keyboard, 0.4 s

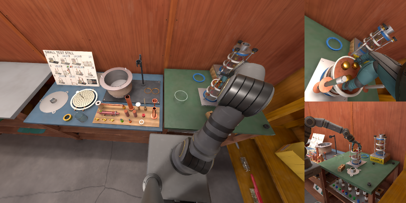R 456 503 468, -3 100 -1, 53 3 85, 68, tips 13 0 105, 18 81 107, 3 80 105. Base. Camera 667, 0 84 54, 100 0 0

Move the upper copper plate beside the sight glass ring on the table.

> a1 r6 i2 x15
